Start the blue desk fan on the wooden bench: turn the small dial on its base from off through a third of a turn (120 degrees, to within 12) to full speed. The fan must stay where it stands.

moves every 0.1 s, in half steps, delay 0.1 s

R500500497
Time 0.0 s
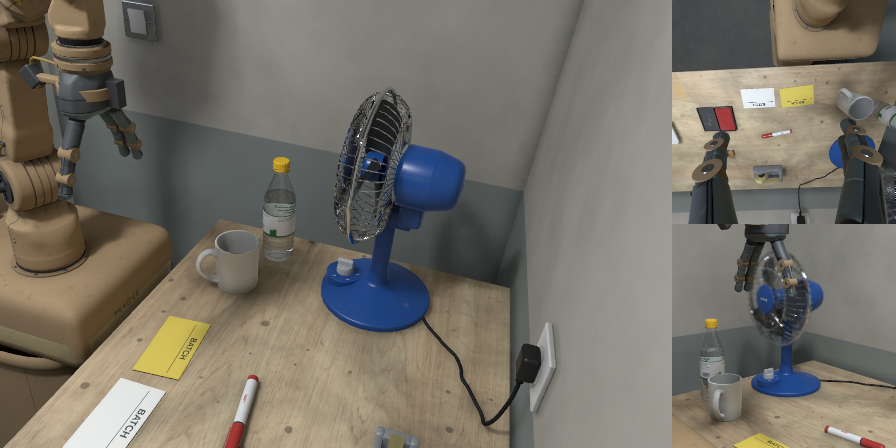C532 R433580401500600500528500596106t500437622i510562623m490562623e397548431

R514508507500500497500t500506500i500494500m500494500
R533520524501498492500t500512500i500489500m500489500
R552530540502496487500t500511500i500489500m500489500
R564538551503498485500t500510499i500490499m500490499
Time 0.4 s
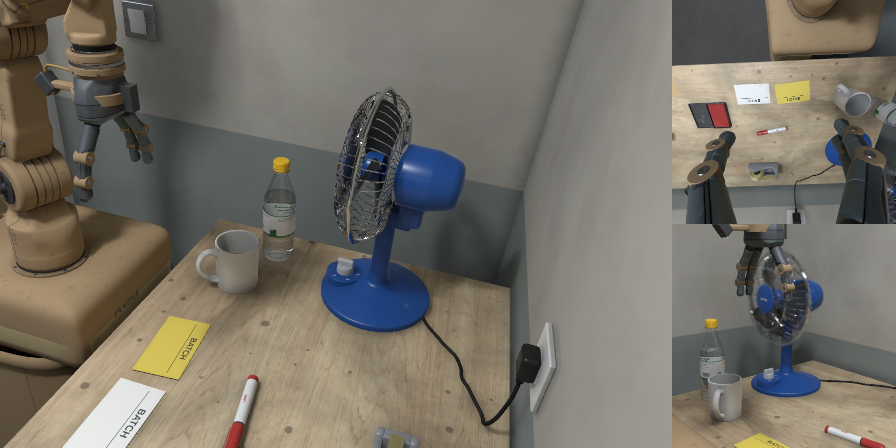C532 R439583406505600500527498596091t500447623i510552624m490552624e396548433

R571542556503498482500t500507499i500490499m500490499
R572544557503496482500t500506500i500489500m500489500
R573546556503496482500t500505500i500488500m500488500
R573546556504496481500t500506500i500489500m500489500
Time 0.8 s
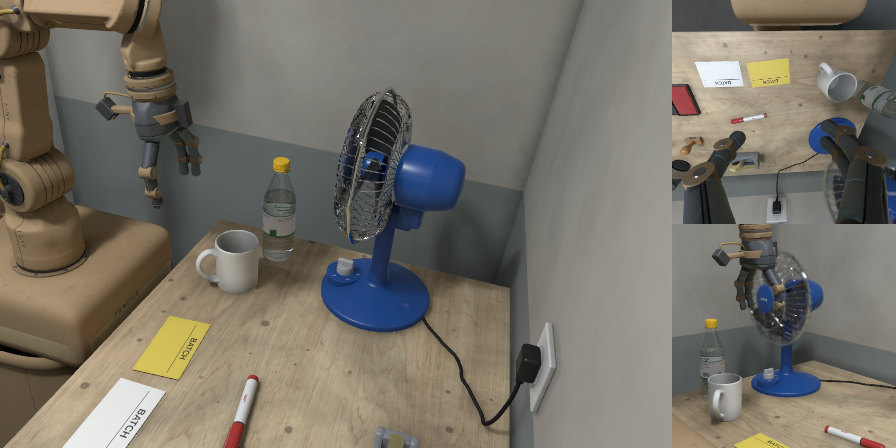C532 R453592418516599501525495597073t500454622i510542623m490542623e395548434

R573546556504496481500t500507500i500495500m500495500
R572546554503496479500t500508500i500496500m500496500
R574548553503496479500t500509500
R572550552503496482500t500501500i500496500m500496500
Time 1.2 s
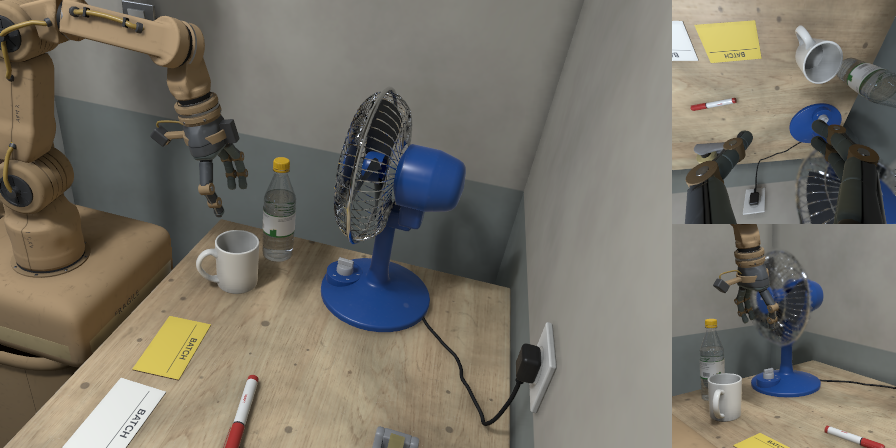C532 R469602430529596504521490597057t500462622i510534623m490534623e399548435

R571552550503496482500t500509499i500489499m500489499
R573554549504496481500t500501500i500499500m500499500
R573556546504496481500t500510498i500495499m500495499
R571558544502496480500t500499500i500505500m500505500
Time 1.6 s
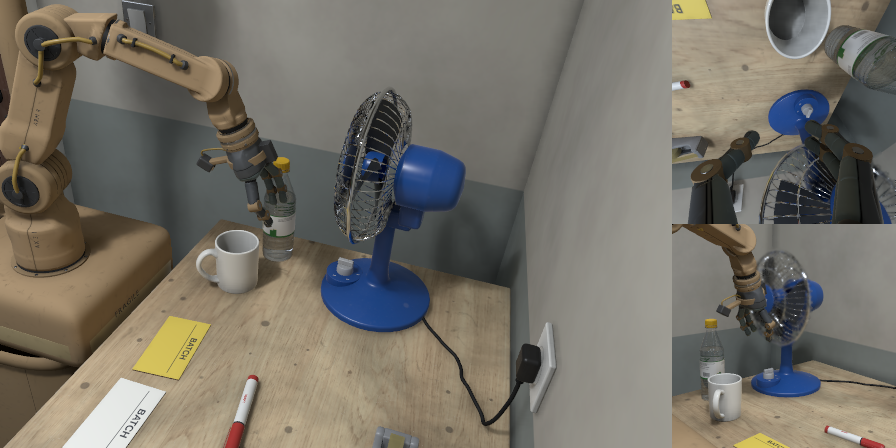C532 R485614442541591506517486598046t500468622i510528623m490528623e409550436

R569562541502496480500
R569566538503496482500
R566566531504498486500
R558564522502498490500
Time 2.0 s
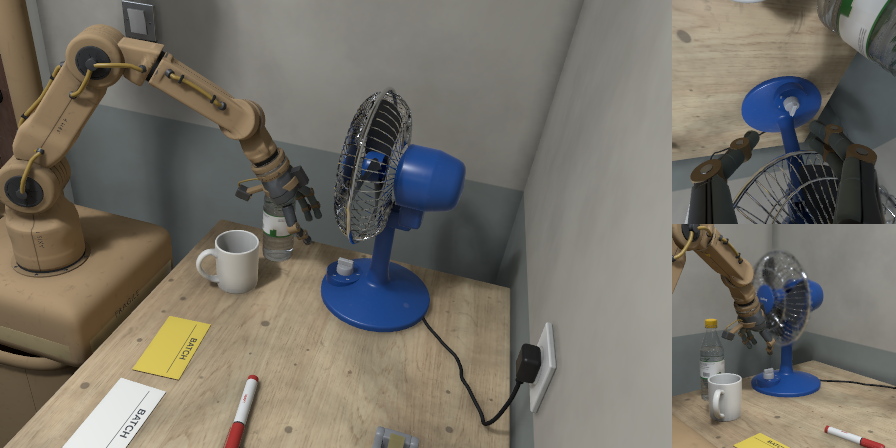C532 R501628452552585509512482598049t500468622i510532623m490532623e421556440

R546554514501498492500
R532542507
R520526502
hold
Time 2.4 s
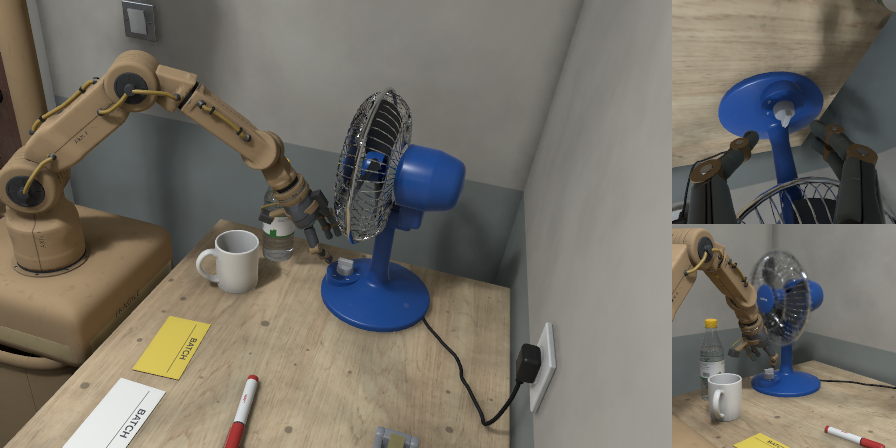C532 R510639455555583510511481598050t500467622i510532623m490532623e432565442

R500502497
hold
hold
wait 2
R502498496
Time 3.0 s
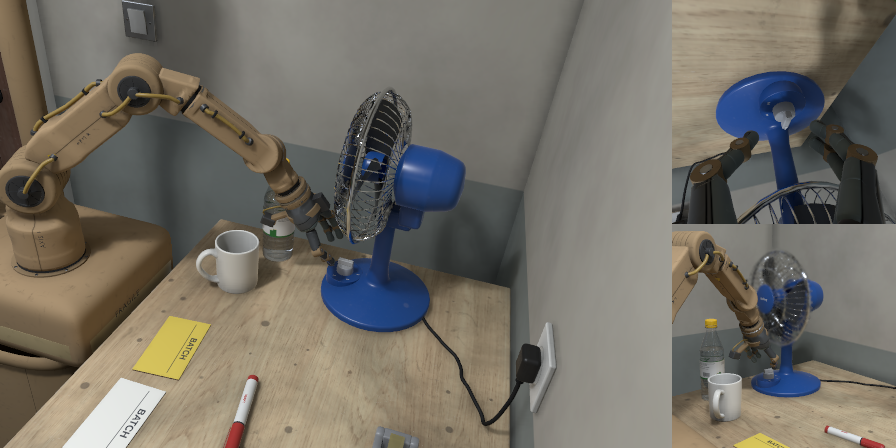C532 R510639455556582510511481598050t500467622i510532623m490532623e433566442

hold
hold
R500504497t500501500
R510518499t500505500i500495500m500495500
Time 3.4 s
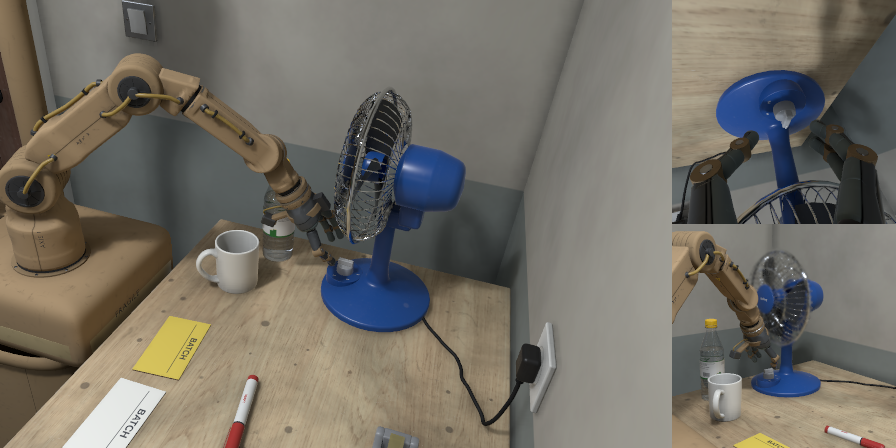C532 R511639455556582510511481598050t500467622i510532623m490532623e433566442

R521534503
R527540504t500505500
R525536502t500505500i500495500m500495500
R517526501t500505500
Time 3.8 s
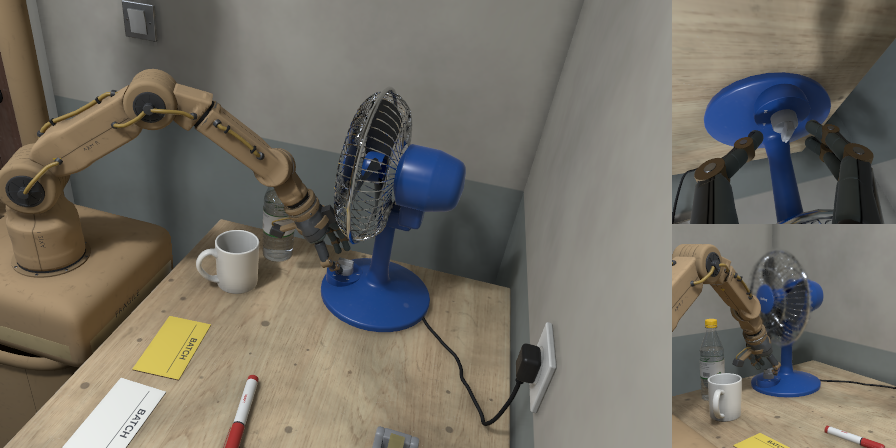C532 R515647456556583510511481598041t500472622i510528623m490528623e437572443

R510516499499500498500t500505500i500495500m500495500
Rt500505500i500496500m500496500
Rt500505500i500495500m500495500
Rt500505500i500496500m500496500
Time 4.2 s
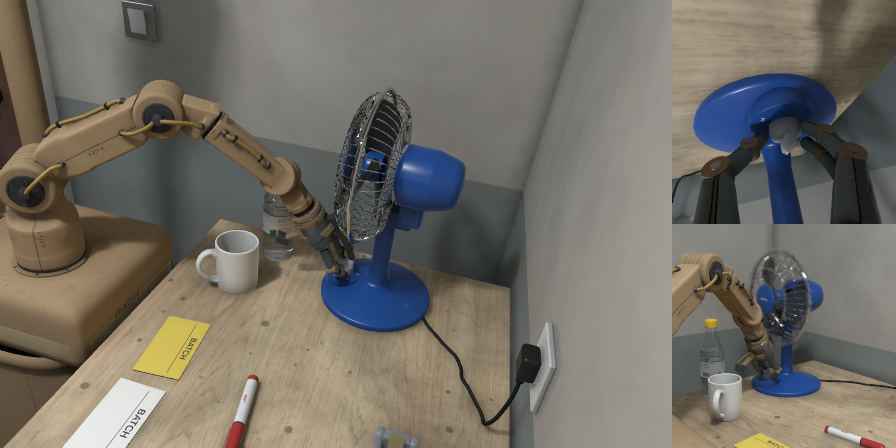C532 R517650456556582509511482598030t500478622i510523623m490523623e440576443

R500500497503502500500t500505500i500496500m500496500
R500498497510512502500t500499500i500501500m500496500
R500496497515524506500t500499500i500501500m500496500
R500496497519530507500m500496500
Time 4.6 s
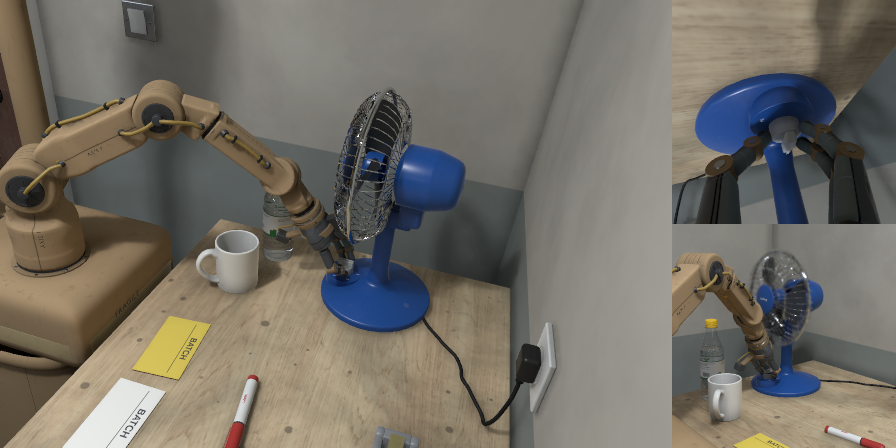C532 R517649456555583509518477596025t500480622i510522623m490518623e440576443

R499498498521530506500m500496500
R499498498521530506500m500496500
R499496498519530507500m500496500
R500496497518530506500t500504499i500497499m500498499
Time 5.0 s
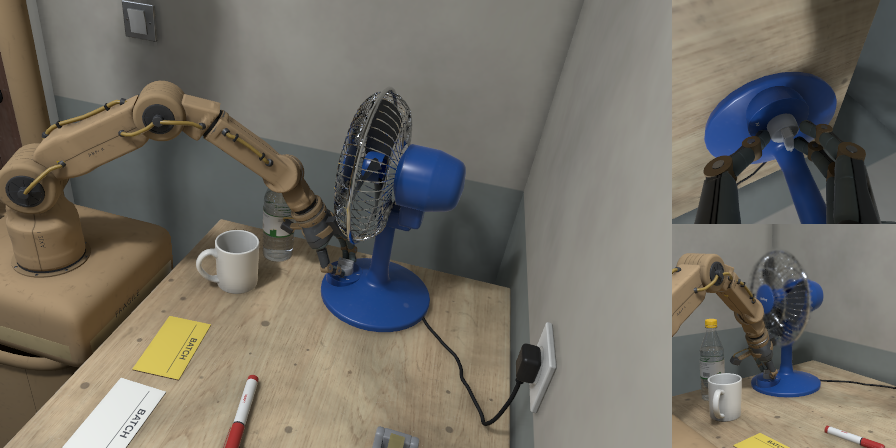C532 R517649456553584509540465585025t500479622i510522623m490515623e440576443

R500498497518532506500t500509498i500494499m500495498
R500498497518532506500t500511497i500493499m500492497
R499496498518530506500t500511496i500494498m500490496
R499498498517530504500
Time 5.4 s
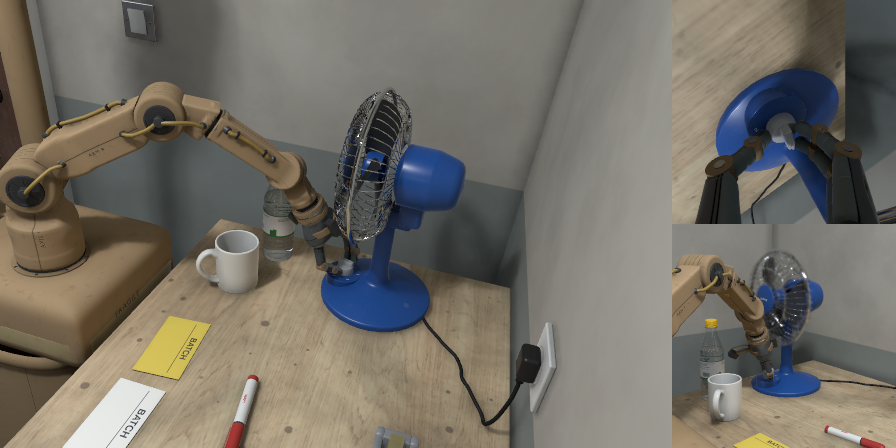C532 R517648456551586508563456565020t500481622i510516622m490516624e440576444

R502498499517532504500t500511497i500496499m500488496
R502496499518532503500
R502496499517532501500t500510497i500498500
R502498499515532503500
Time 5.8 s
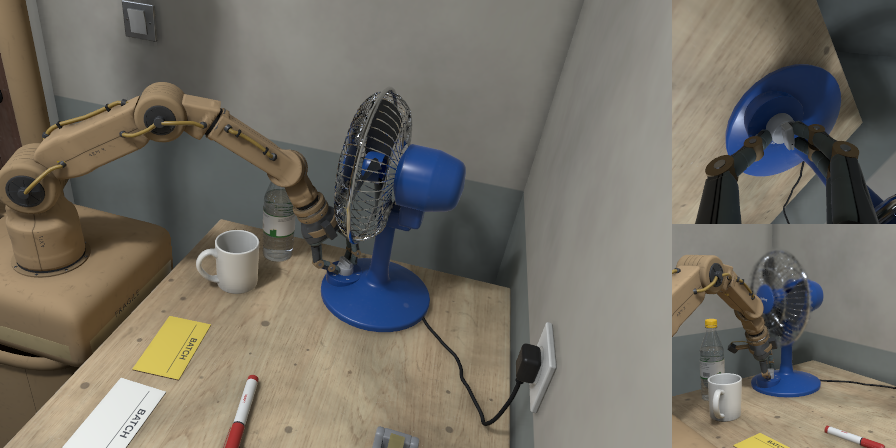C532 R516648456550586507577452541019t500481622i510514622m490516624e440577444

R502498499515534503500
R502498499517534501500
R500500497517532501500
R500500497517532501500
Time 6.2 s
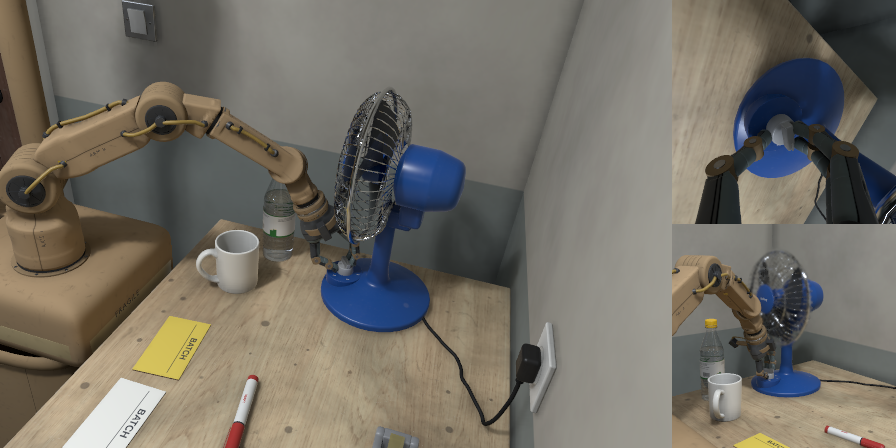C532 R516648456550587505585450518019t500481622i510515622m490515624e440577445

R502500499514534501500
R502500499514534501500i500496498
R502500499516532500500
R502500499514532498500
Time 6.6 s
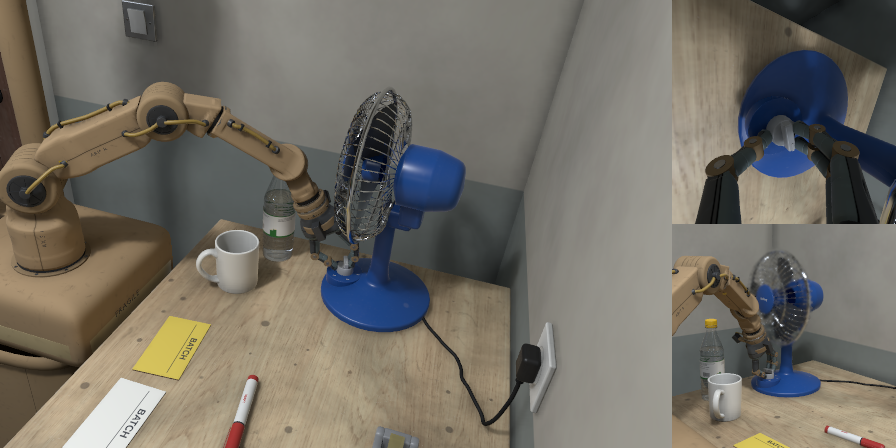C532 R516648457549587502586451487019t500481622i510515622m490515623e440577446

R500502500514534498500
R500502500514534498500
R502502499514534498500t500509497i500497499m500492497
R502500499514534498500t500507498i500498499m500493497
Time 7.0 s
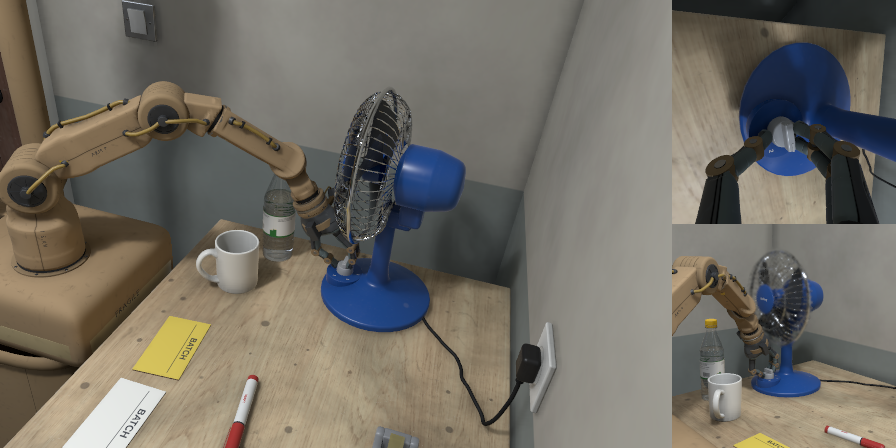C532 R516648457550587498579453460019t500482622i510515622m490514623e440577447

R502500499514534498500i500497499
R502500499513534497500m500493498
R502500499513534497500
R502500499513534497500
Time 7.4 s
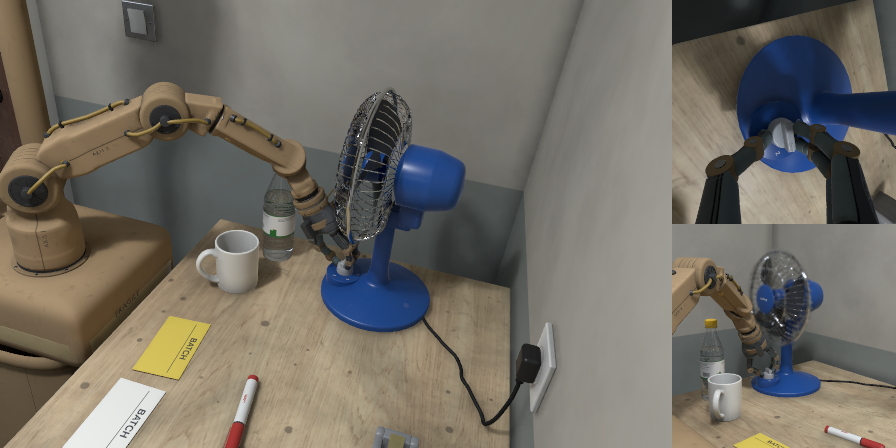C532 R516648457550586494565458436019t500481622i510515622m490515623e440578448

R502500499512532498500t500508498m500492498
R502500499507520499500t500509497i500496498
Rt500508498i500497499
Rt500509497i500497499
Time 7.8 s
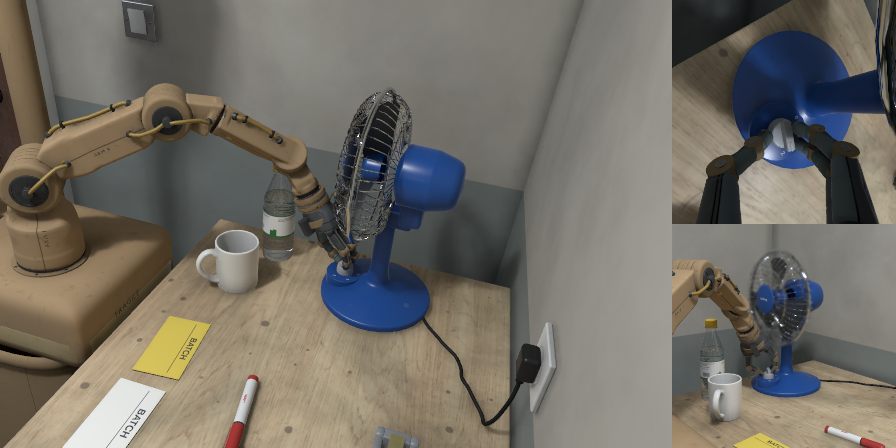C532 R516648457550586490553461425018t500482622i510514621m490514623e441579449

Rt500508498
Rt500509497m500492497
Rt500510497i500496499m500491497
hold
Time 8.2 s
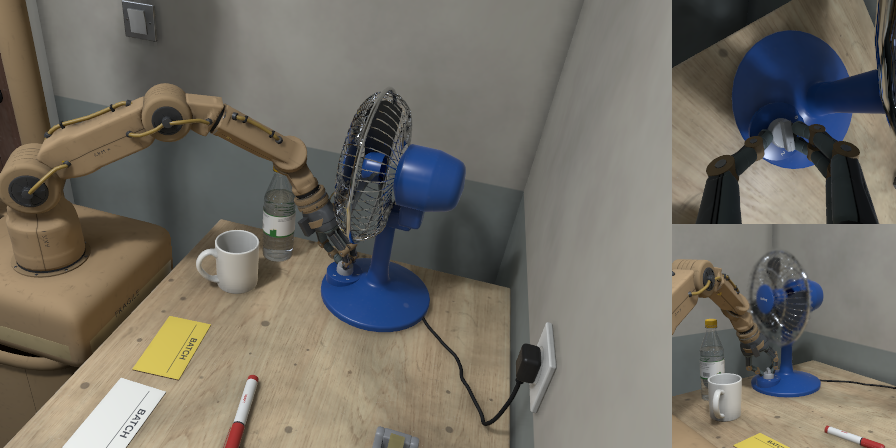C532 R516648457550586490553461425018t500482622i510515621m490514623e441579449

Rt500509497m500492497
Rt500504499i500498499m500496499
R502498499t500499500i500501500m500501500
R499494498t500499500
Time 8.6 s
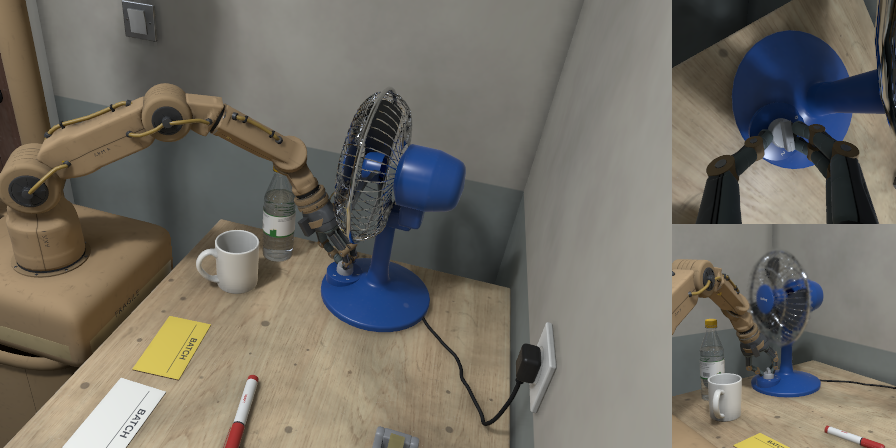C532 R516648457550586490554461425019t500481623i510515622m490514623e441579449

R497490497t500498500i500502500m500502500
R489488496t500498500i500503500m500503500
R481486496t500496500i500504500m500504500
R464482494t500491500i500511501m500511500
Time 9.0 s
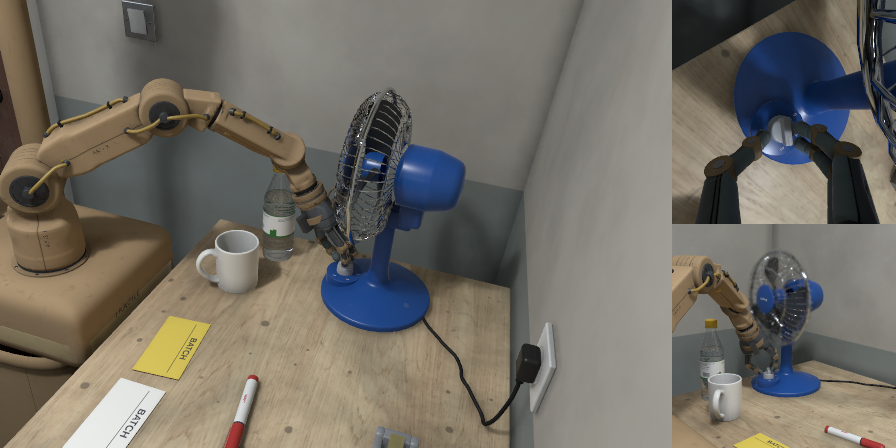C532 R515646457550586491554461425024t500479623i510517622m490517623e440577449

R448476494t500487499i500516501m500516500
R437464493t500488499i500514501m500515500
R430452491500500500500
R435446492t500497500
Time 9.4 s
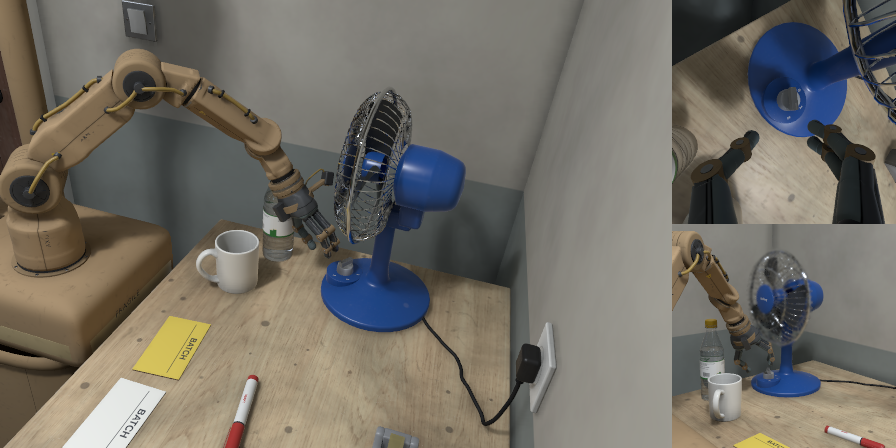C532 R501638456551586491553460425053t500465622i510532623m490533623e428562447

R448446494i500502500
R466456494
R482472497
R493486498i500501500
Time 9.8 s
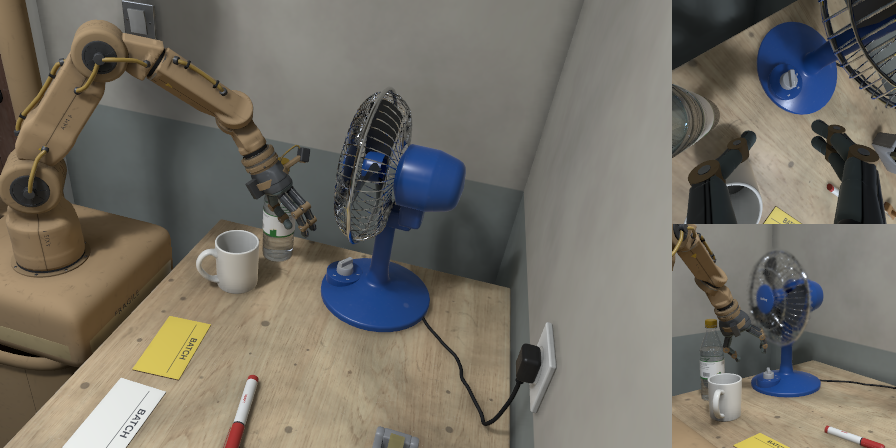C532 R493628455551586491553460425055t500464622i510534623m490535623e419556445

hold
hold
hold
hold
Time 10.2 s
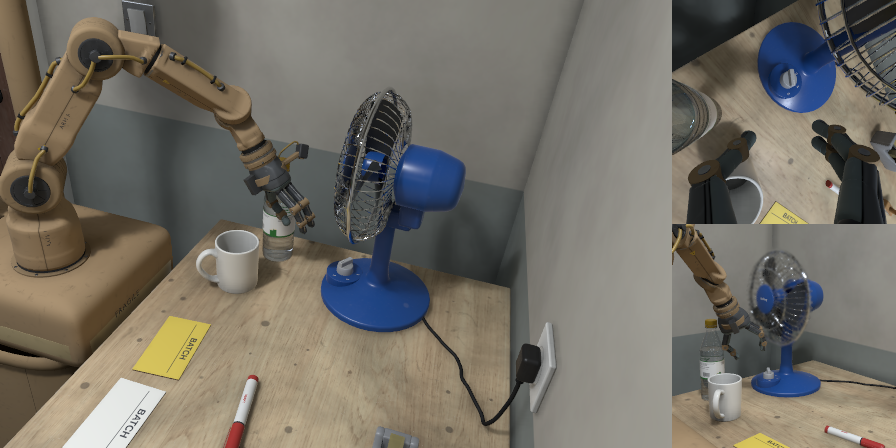C532 R493627455550586491553461425056t500464622i510534623m490535623e419555445

hold
hold
hold
hold
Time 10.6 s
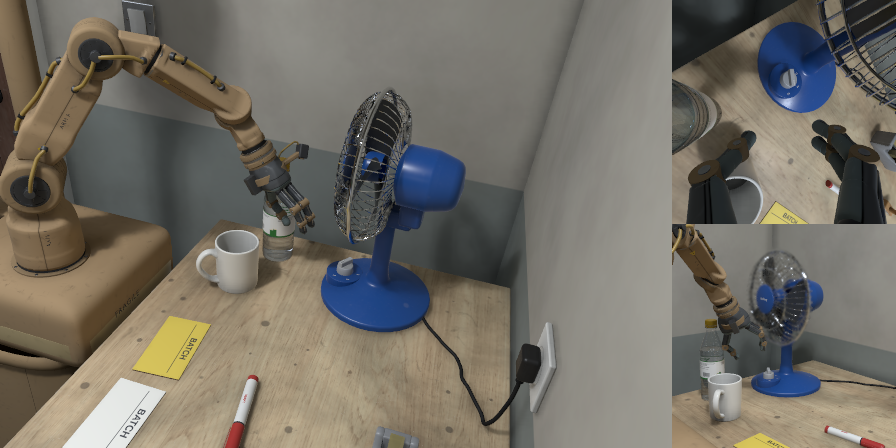C532 R493627455550586491553461425056t500464622i510534623m490535623e419555445

hold
hold
hold
hold
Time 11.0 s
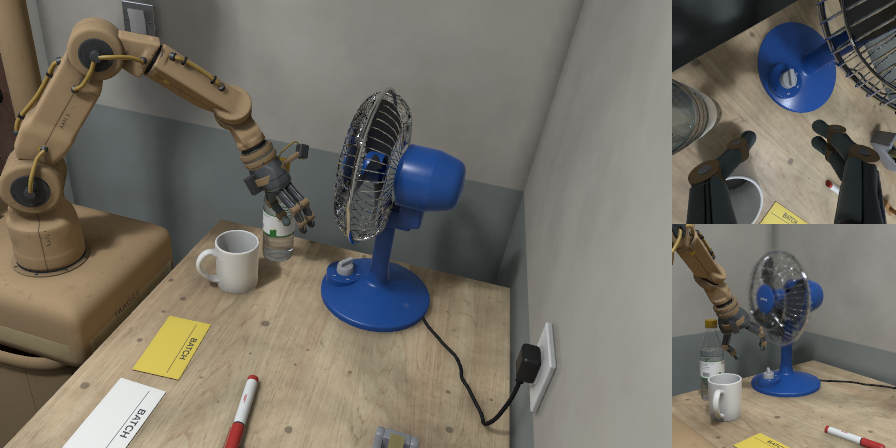C532 R493627455550586491553461425056t500464622i510534623m490535623e419555445

hold
hold
hold
hold
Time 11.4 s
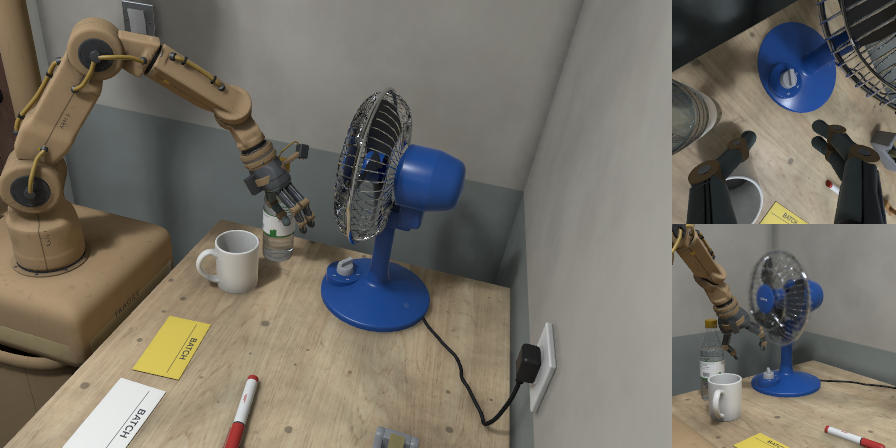C532 R493627455550586491553461425056t500464622i510534623m490535623e419555445

hold
hold
